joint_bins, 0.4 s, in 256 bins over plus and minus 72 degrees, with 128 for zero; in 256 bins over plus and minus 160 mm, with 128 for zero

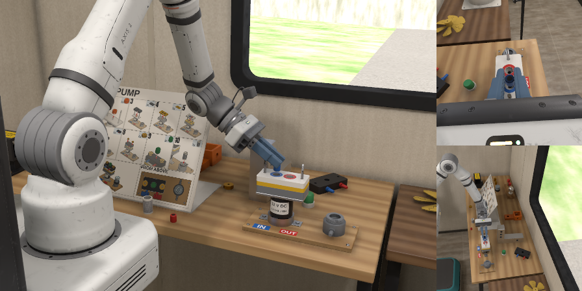R joints 4 34 122 -80 56 -29, 507 -211 164, 3 -82 -57, -100 -5 0, 14. Torso joints 597. Base. Camera -508 -542 566, 85 40 -33, 43 -90 1

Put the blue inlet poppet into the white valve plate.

128 130 128 127 128 131 15 128 128 128 128
